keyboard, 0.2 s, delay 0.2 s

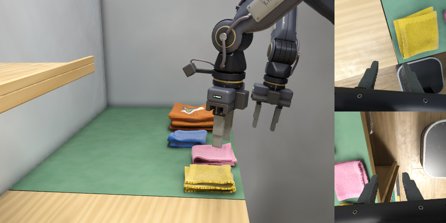R 290 315 1036, -19 98 2, 97 19 -14, 44. L 116 255 744, -7 100 4, 47 0 88, 43. Base. Camera 1192, 0 25 97, 100 2 0

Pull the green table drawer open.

R> d3 f15 w24 q1 j6 x3
